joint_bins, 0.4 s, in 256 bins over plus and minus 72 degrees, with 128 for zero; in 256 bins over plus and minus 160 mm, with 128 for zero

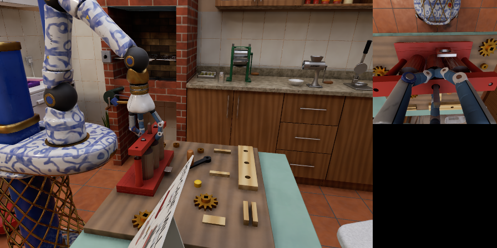R joints 6 5 -3 126 3 48 -72, 395 -49 163, 3 3 -100, 50 87 4, 23, tips 0 -6 145, 5 2 144, -40 24 146. Torso joints 525. Base. Camera 688 -783 496, -18 92 -35, 98 20 1

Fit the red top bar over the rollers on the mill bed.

128 130 128 129 128 125 128 14 128 128 128 128 128 128 128 128 128 128 128 128 128
